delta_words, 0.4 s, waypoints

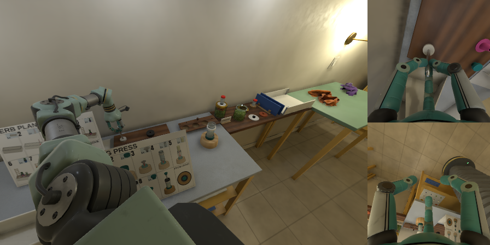R 616 373 40, 0 100 0, -96 0 -29, 55, tips 0 -36 147, 31 18 147, -31 18 147. L -410 561 599, 0 100 0, 96 0 -28, 4, tips 0 9 146, 9 -5 146, -10 -5 147. Base. Head 44 40. Camera 672, 0 65 76, 100 0 0

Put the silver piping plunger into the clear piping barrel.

R near 1 tipaway 0 close 1t500500500i500500500m500500500 L right 7 up 18 near 1 cw 1 close 4t500489494i486508491m515509490
